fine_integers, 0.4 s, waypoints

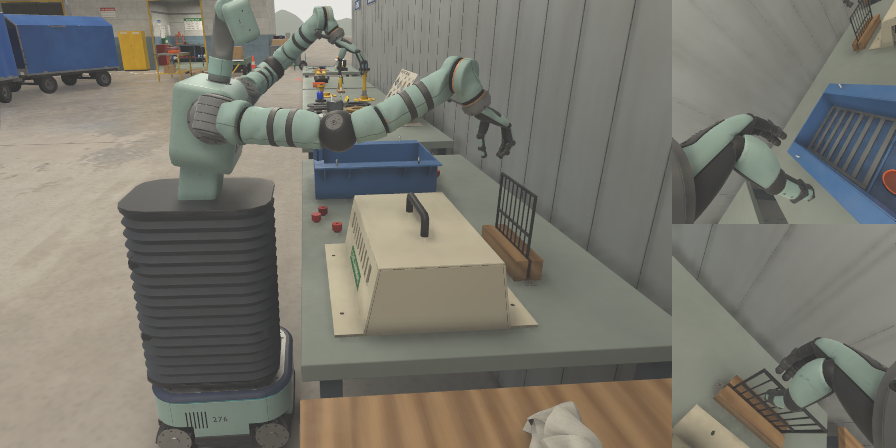R 741 -330 241, 0 0 -100, 100 0 0, 23, tips 13 22 105, 18 58 105, 3 58 105. L 473 346 381, 1 0 -100, -96 29 -1, 68, tips 13 1 105, 18 -80 105, 3 -79 106. Base. Camera 310 -1410 507, 5 93 -37, 100 -6 -2
74148,-33033,24059,-22246,-22155,2,2348,1298,2161,10457,1783,5772,10526,346,5768,10526,47332,34627,38084,-18616,25167,-96,6787,1319,86,10461,1799,-7974,10526,330,-7948,10580,0,0,0

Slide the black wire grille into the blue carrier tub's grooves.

74035,-33066,24151,-22259,-22170,9,2368,1309,2132,10462,1789,5782,10532,348,5748,10532,47178,34615,38150,-18612,25158,-107,6819,1320,111,10458,1795,-7992,10523,335,-8021,10577,2748,-6774,-51
